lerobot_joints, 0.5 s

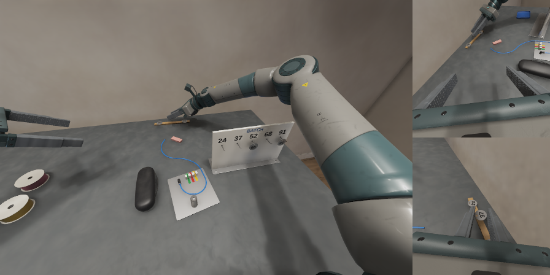R joints 108 14 -130 70 6 18 -75, 833 68 56, 40 75 -53, 88 -47 1, 31. L joints 43 75 -12 120 -77 72 -12, 553 353 181, 53 -58 -62, -77 -64 -6, 128. Torso joints 504. Camera 140 -12 441, 77 -13 -63, -16 -99 0
{"right_j1.pos": 107.5, "right_j2.pos": 13.9, "right_j3.pos": -130.4, "right_j4.pos": 70.3, "right_j5.pos": 5.8, "right_j6.pos": 17.6, "right_j7.pos": -74.6, "right_grip.pos": 24, "left_j1.pos": 43.3, "left_j2.pos": 74.8, "left_j3.pos": -11.8, "left_j4.pos": 119.7, "left_j5.pos": -76.5, "left_j6.pos": 72.2, "left_j7.pos": -11.9, "left_grip.pos": 100, "t1.pos": 504.3}

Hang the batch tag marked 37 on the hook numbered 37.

{"right_j1.pos": 111.2, "right_j2.pos": 14.4, "right_j3.pos": -132.2, "right_j4.pos": 72.8, "right_j5.pos": 8.4, "right_j6.pos": 18.0, "right_j7.pos": -74.7, "right_grip.pos": 21, "left_j1.pos": 43.4, "left_j2.pos": 74.7, "left_j3.pos": -11.8, "left_j4.pos": 119.6, "left_j5.pos": -76.5, "left_j6.pos": 72.3, "left_j7.pos": -11.9, "left_grip.pos": 100, "t1.pos": 504.0}
